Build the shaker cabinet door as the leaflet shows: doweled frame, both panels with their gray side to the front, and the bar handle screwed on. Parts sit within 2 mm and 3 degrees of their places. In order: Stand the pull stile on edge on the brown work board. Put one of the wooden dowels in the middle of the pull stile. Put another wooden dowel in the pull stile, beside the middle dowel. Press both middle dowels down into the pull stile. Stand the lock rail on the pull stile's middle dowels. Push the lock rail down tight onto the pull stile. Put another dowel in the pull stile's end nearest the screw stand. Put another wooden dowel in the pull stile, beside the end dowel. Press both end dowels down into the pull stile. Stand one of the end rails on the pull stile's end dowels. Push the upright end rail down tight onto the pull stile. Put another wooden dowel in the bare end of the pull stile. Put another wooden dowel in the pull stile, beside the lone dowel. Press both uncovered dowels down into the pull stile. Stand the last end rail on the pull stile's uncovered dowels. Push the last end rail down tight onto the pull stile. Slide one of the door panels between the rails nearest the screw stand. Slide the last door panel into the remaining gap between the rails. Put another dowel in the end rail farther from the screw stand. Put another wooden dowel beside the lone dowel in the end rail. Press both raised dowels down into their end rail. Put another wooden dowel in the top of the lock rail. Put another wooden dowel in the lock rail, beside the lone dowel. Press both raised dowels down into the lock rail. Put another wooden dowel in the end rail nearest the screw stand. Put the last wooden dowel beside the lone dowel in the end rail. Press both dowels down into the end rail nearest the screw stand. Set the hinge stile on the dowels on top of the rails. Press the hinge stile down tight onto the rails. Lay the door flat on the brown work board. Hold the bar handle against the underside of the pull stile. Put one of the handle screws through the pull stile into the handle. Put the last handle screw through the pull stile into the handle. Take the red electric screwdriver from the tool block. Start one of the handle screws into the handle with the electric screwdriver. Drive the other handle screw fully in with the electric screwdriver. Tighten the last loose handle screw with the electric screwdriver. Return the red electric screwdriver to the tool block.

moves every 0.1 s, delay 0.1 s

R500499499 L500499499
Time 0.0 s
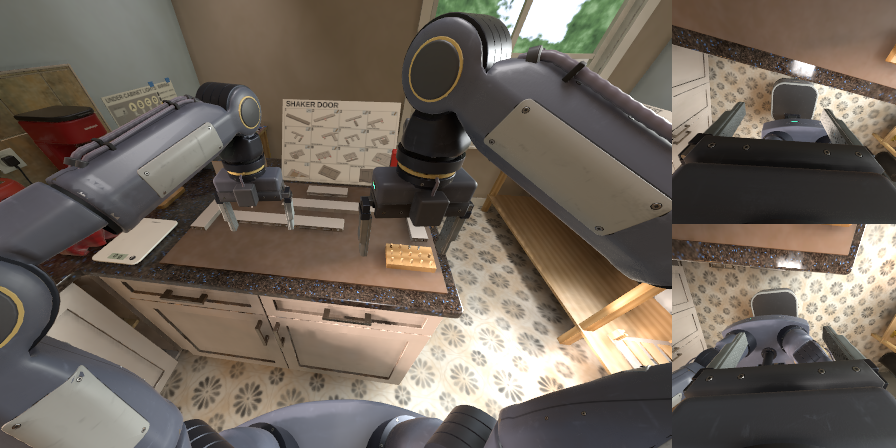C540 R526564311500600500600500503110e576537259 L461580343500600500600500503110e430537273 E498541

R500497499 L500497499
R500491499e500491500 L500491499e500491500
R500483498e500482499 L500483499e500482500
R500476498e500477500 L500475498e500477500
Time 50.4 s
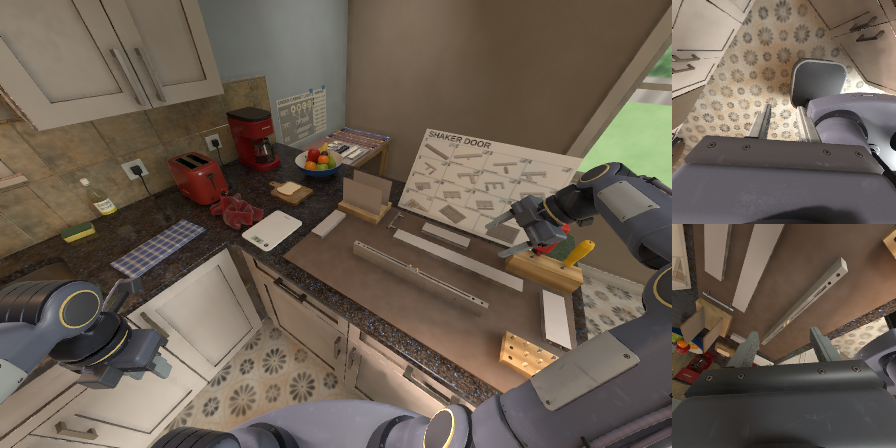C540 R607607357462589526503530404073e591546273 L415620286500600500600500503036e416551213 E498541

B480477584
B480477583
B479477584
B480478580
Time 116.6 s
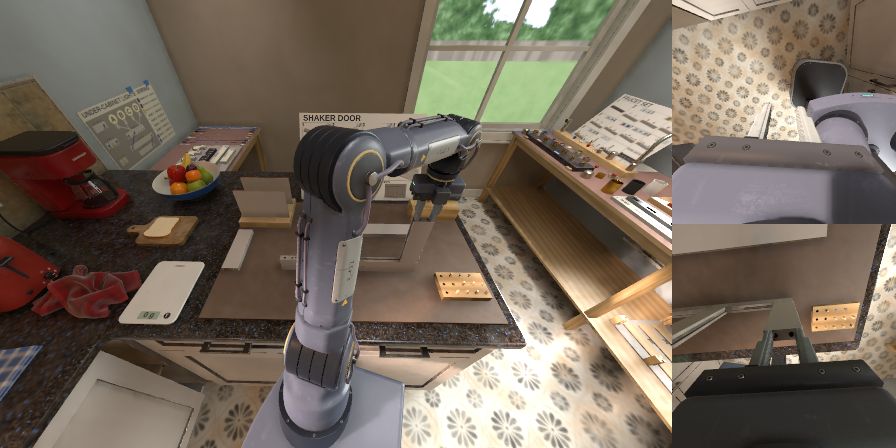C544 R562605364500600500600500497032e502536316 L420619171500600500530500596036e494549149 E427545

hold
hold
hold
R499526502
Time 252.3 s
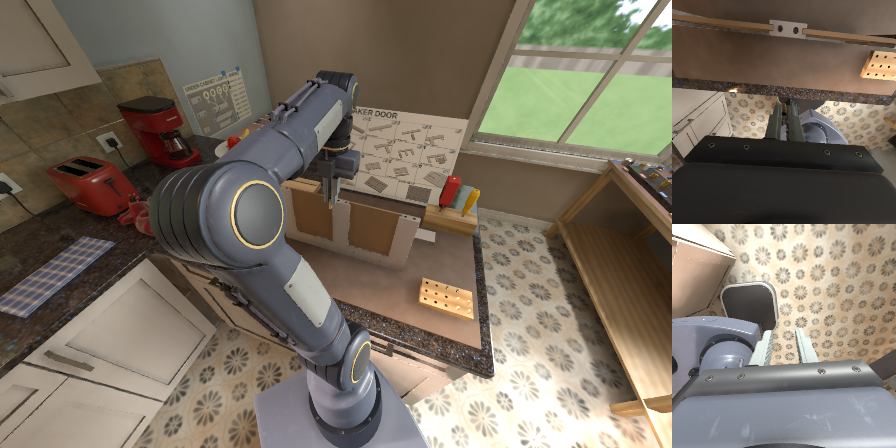C544 R586619180499600500541500409032e530568126 L495587363495600492593502463007e473535292 E565545

L458499541502500500500
L460502543502500499500
L461506545503500499500
L463509546503500499500
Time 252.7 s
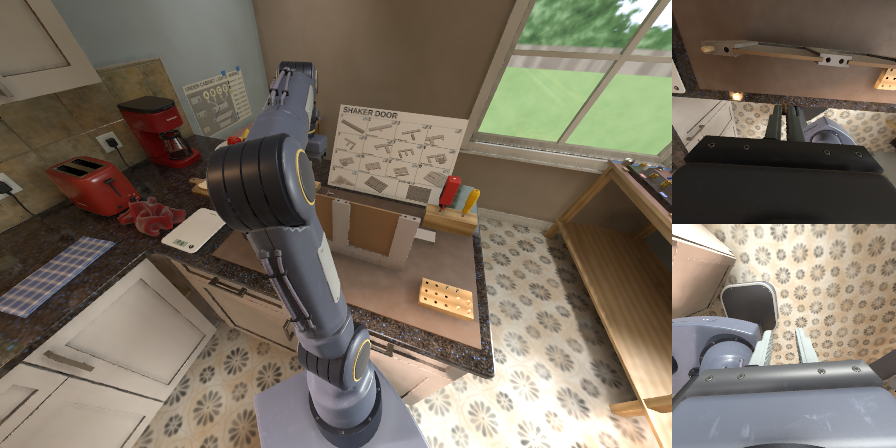C544 R586619180499600500541500409032e530568126 L478586379497600494593500463007e481534303 E565545

L465512546503500499500
L468515544504500498500
L474518537
L483519523503500499500
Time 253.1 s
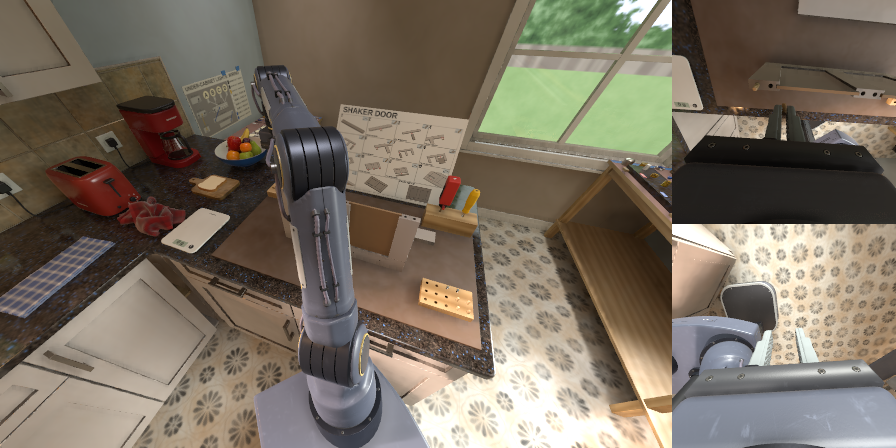C544 R586619180499600500541500409032e530568126 L465591397500600498593499463007e492540324 E565545

L493519510
L499511502
hold
hold
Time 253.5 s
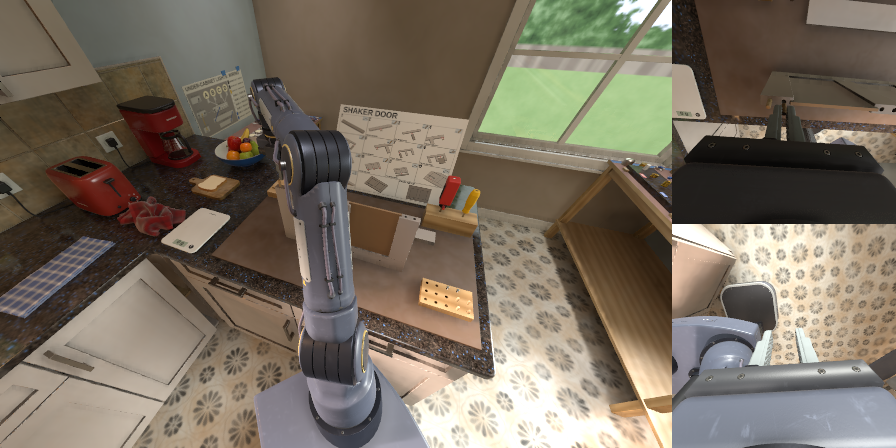C544 R586619180499600500541500409032e530568126 L462597402501600499593499463007e493543331 E565545

hold
hold
L500500499
L501500498
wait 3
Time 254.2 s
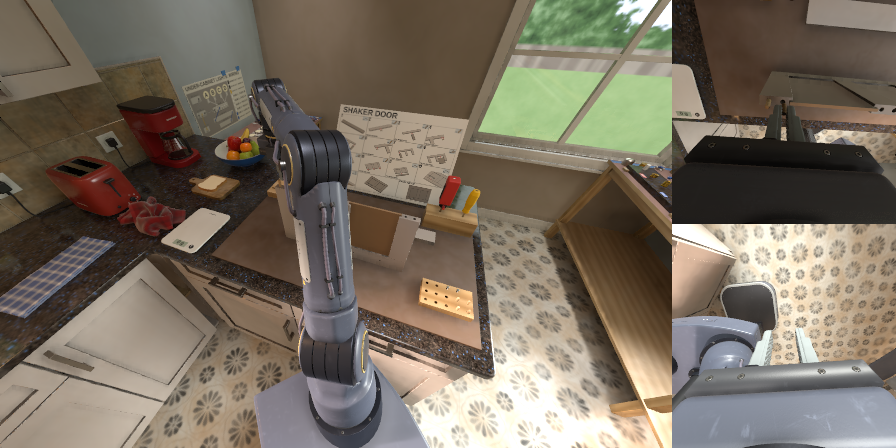C544 R586619180499600500541500409032e530567126 L462598401501600499593499463007e493543330 E565545

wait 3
L499504500
L498509500501500501500
L499511499
L500510499501500500510
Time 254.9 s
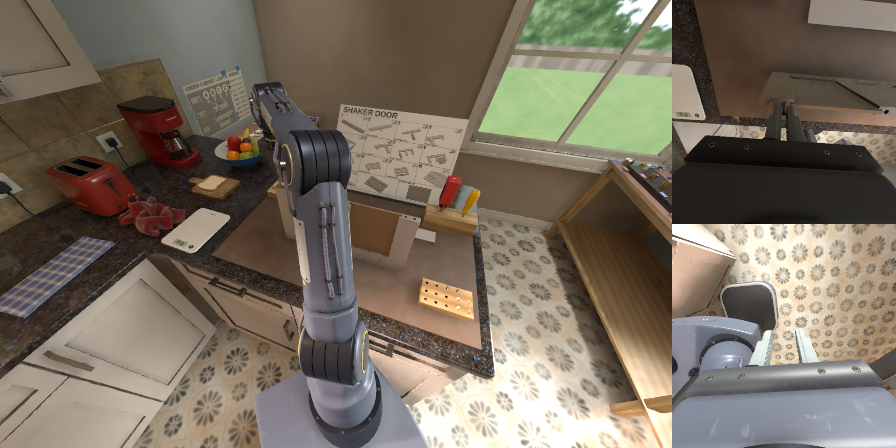C544 R586619180499600500541500409032e530567126 L462600401500600500593500463007e493543330 E565545

L500509500501500500508
L500507500
L500505500
hold
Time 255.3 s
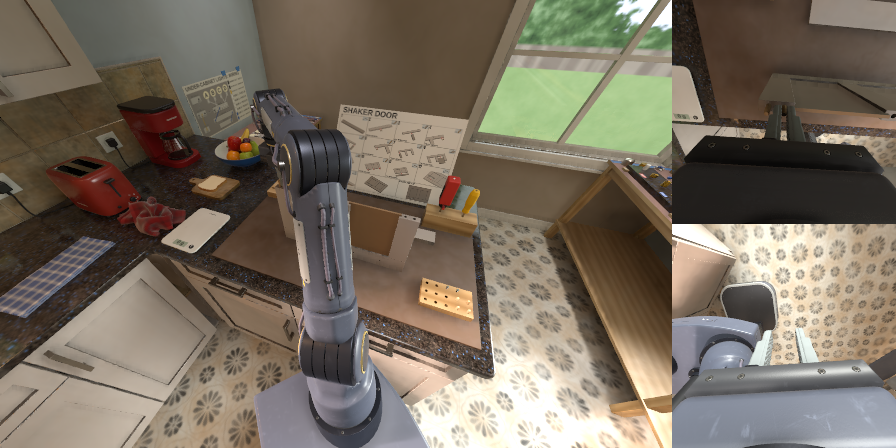C544 R586619180499600500541500409032e530567126 L462603402500600501593501463014e493543329 E565545

L500500499
hold
hold
hold
hold
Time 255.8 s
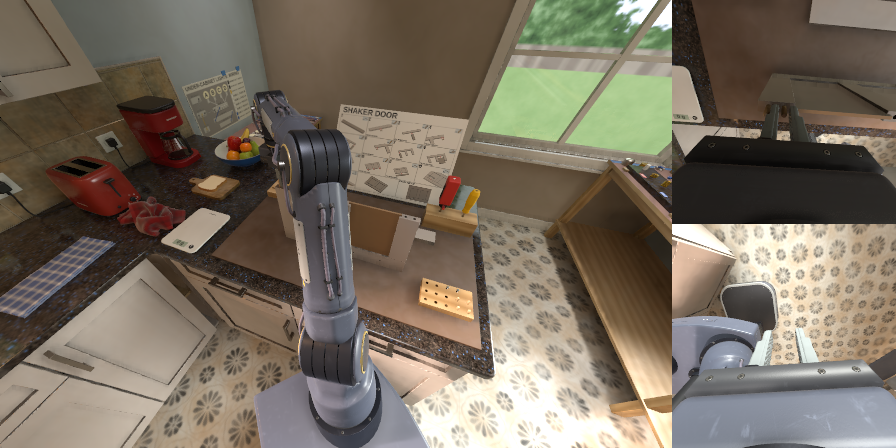C544 R586619180499600500541500409032e530567126 L462604401500600501593500463015e493543329 E565545

hold
hold
L500493500
L499487500
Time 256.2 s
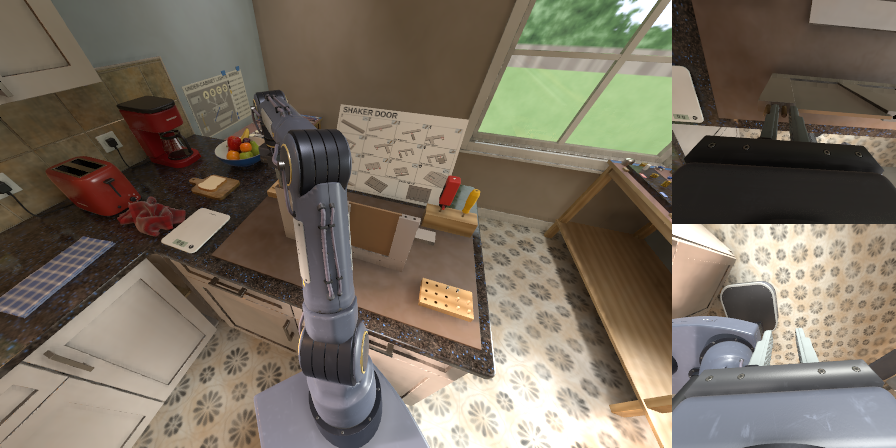C544 R586619180499600500541500409032e530567126 L462603401500600501593500463015e493543329 E565545

L495487501499500500500
L491491503
L493500503
L496508501
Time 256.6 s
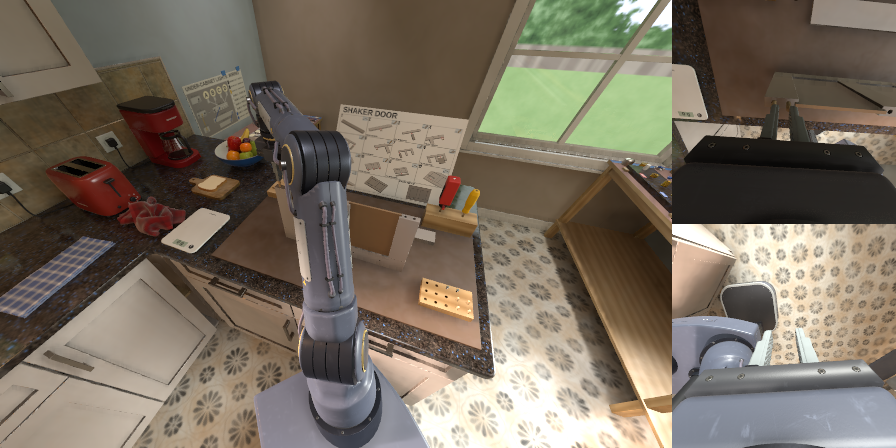C544 R586619180499600500541500409032e530567126 L459599402500600500593500463015e492544331 E565545

L499512499
L500515500
L500517501
L501518501
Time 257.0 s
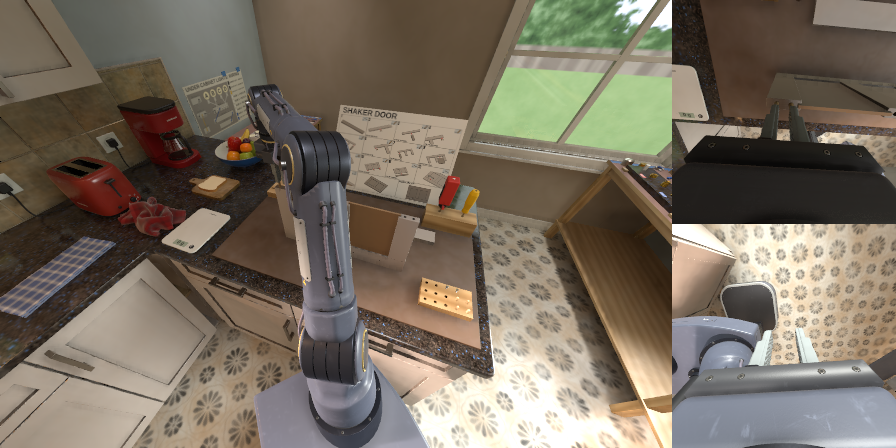C544 R586619180499600500541501409032e530568127 L459601403499600501593501463015e492544332 E565545

L500518501
L500518501
L500519501
hold
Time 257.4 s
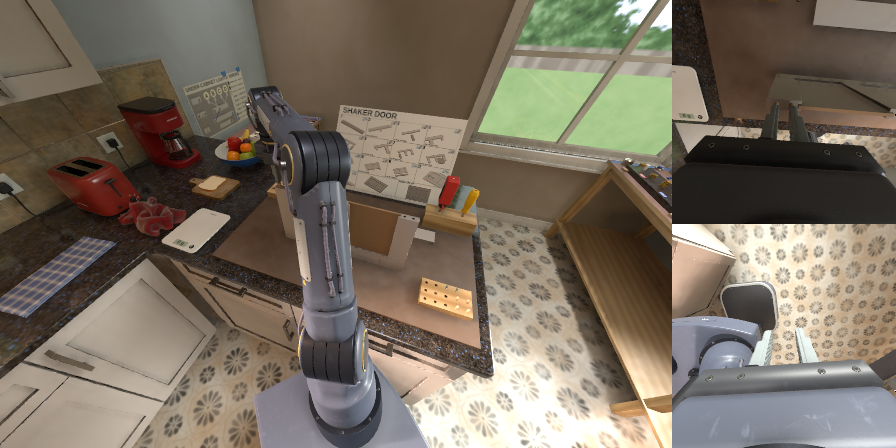C544 R585620180499600500541501409032e530568127 L458601403500600502593501463014e492544332 E565545

L501520501
hold
L501520501
hold
hold
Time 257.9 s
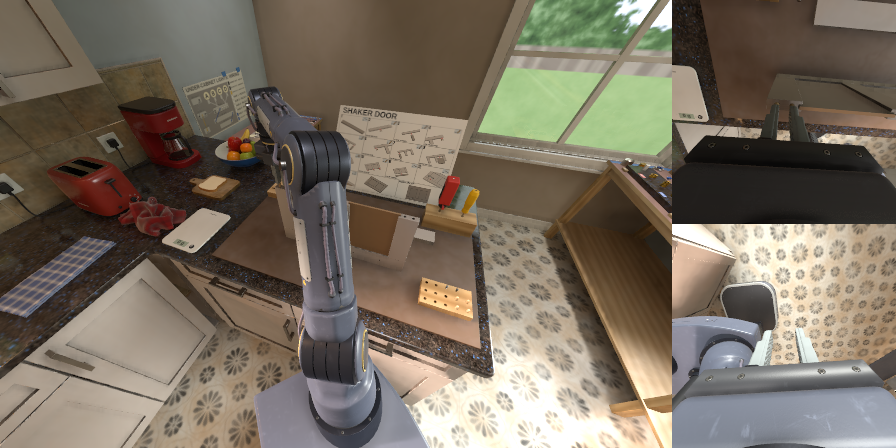C544 R585619180499600500541501409032e530568127 L458602403499600502593501463015e492544333 E565545

hold
hold
L501519501
L501520501
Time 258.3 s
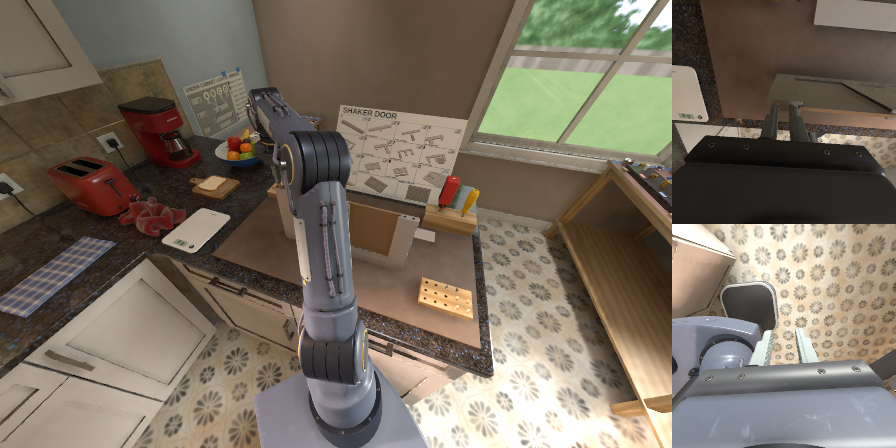C544 R585619180499600500541501409032e530567127 L458602403499600502593501463015e492544333 E565545

hold
hold
hold
hold
hold
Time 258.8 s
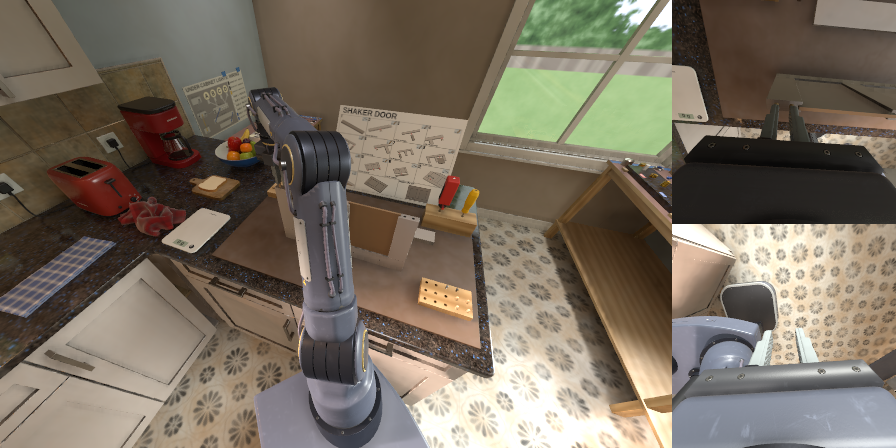C544 R585619180499600500541501409032e530567127 L458602403500600502593501463014e492544333 E565545

hold
L501511501
L501500500
L501483500
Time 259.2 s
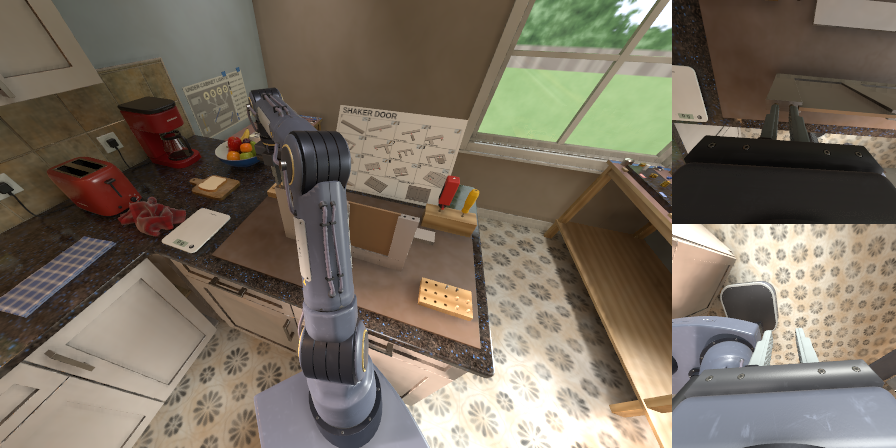C544 R585619180499600500541500409032e530567127 L459602403499600501593501463015e492544333 E565545

L502467496
L511468482
L522480468
L530491458
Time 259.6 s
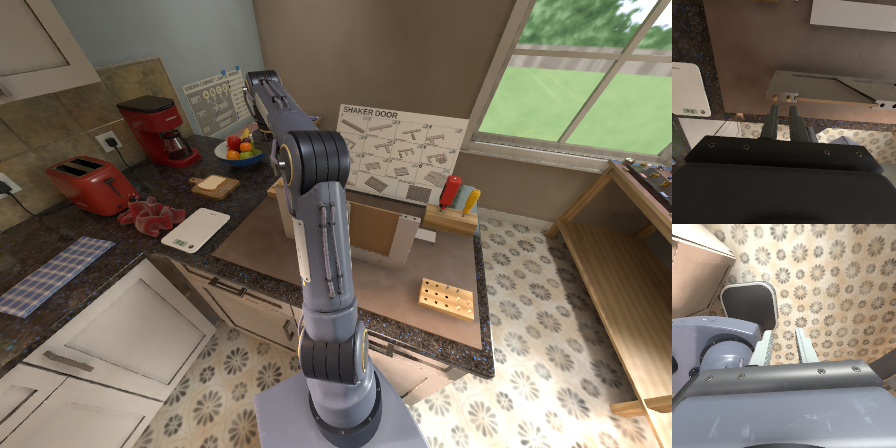C544 R586619180499600500541500409032e530567126 L460593400500600500593500463015e492542328 E565545

L533498455499500500504
L536503454
L536505457e474495451
L538506458e479499458
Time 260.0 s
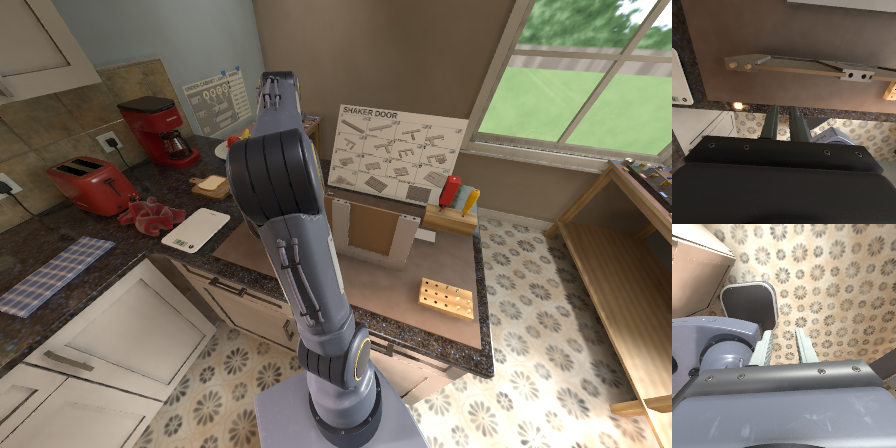C544 R586619180499600500541500409032e530567126 L474591382499600500593500463015e482535305 E565545

L540507459
L541509462
L543511463
L544513465
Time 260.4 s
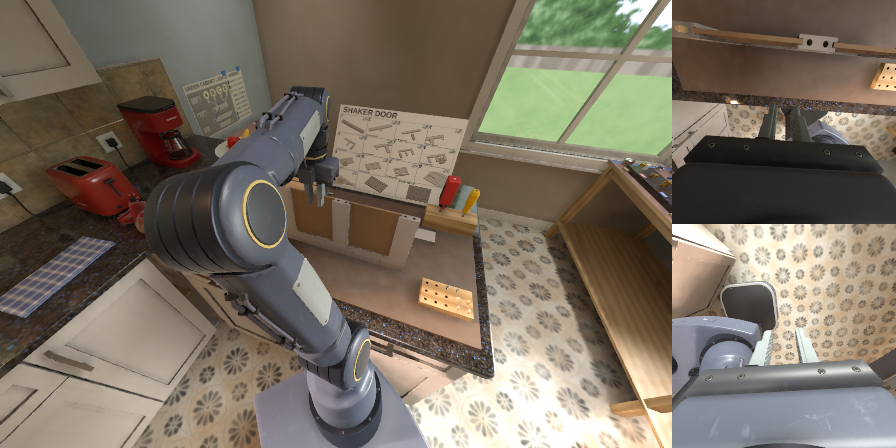C544 R586619180499600500541500409032e530567126 L490594365499600500593501463019e474535289 E565545

L545514467
L547516469
L546518471
L548520474
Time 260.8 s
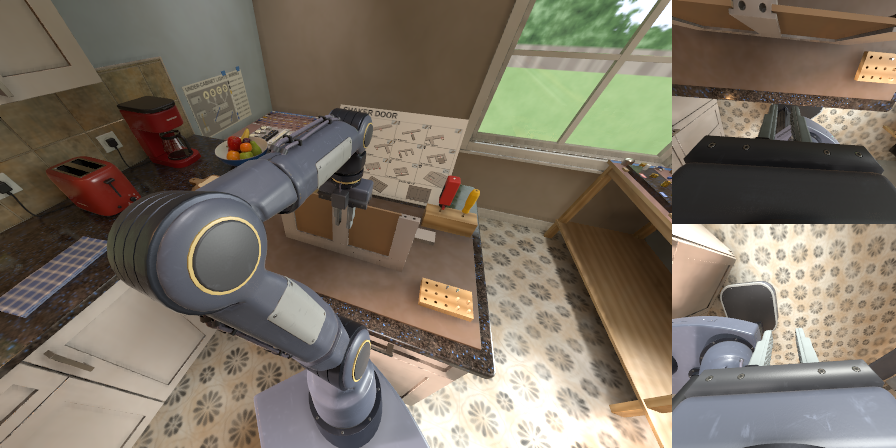C544 R586619180499600500541500409032e530567126 L508600351499600500593501463019e470536283 E565545

L548521476
L549522479
L548524482
L550526484
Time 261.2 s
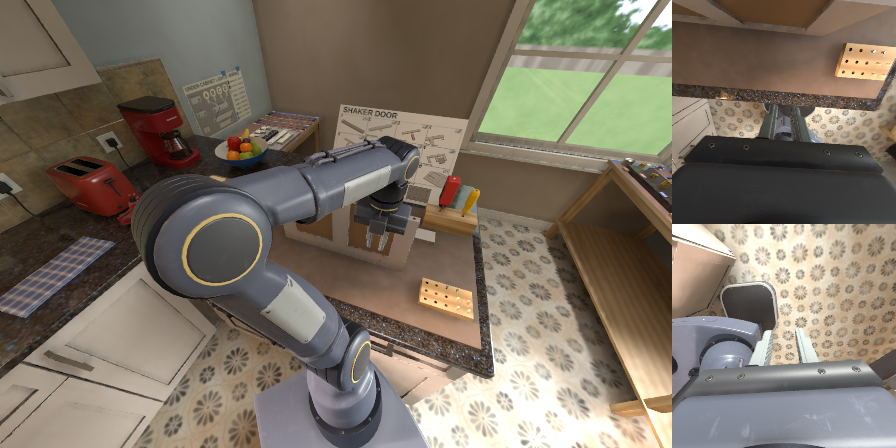C544 R586619180499600500541500409032e530567126 L527608340499600500593501463019e471536289 E565545

L549526486
L549527489
L550528491
L549529493
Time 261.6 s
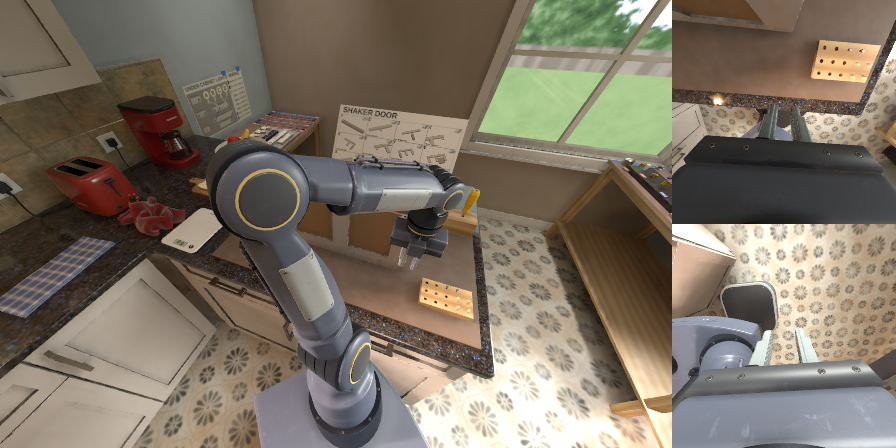C544 R586619180499600500541500409032e530568126 L548619334499600500593501463019e481535305 E565545

L550530495
L550531497500499498500
L548531499
L547532501
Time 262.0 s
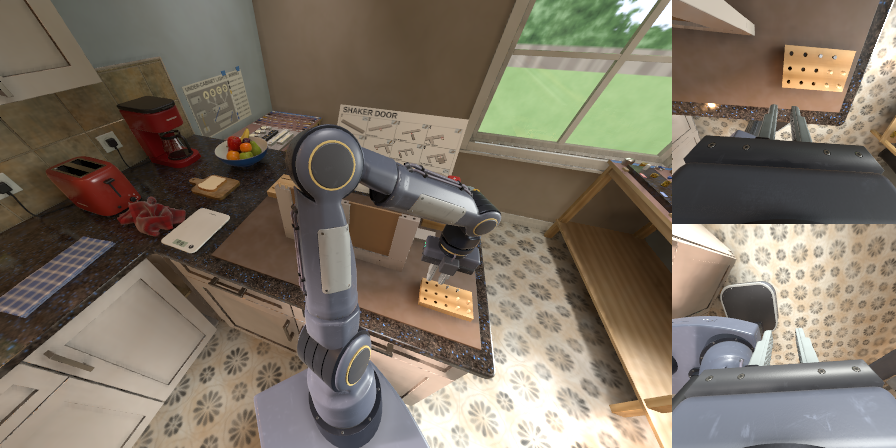C544 R585619180499600500541500409032e530568126 L568631331499600500593500463019e498539324 E565545

L546532503
L543532504
L536531504e540526519
L522528503
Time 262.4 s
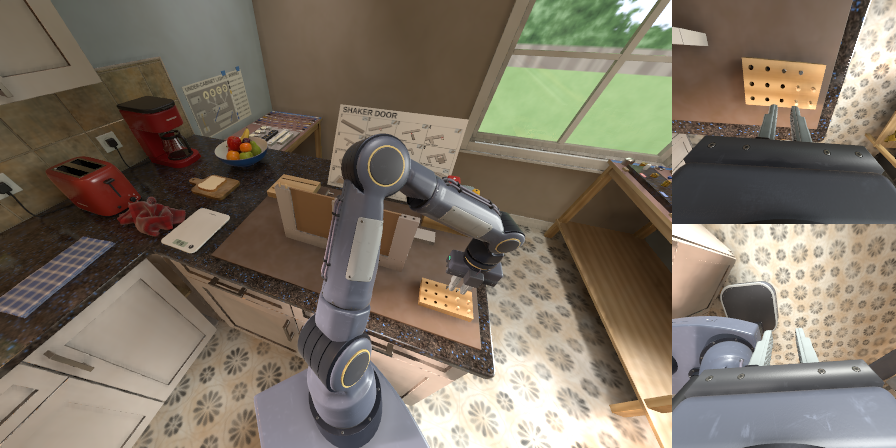C544 R585619180499600500541500409032e529568126 L587645331500600499593500463019e518549335 E565545

L508522503
L500512502
L499504501500500500500
hold
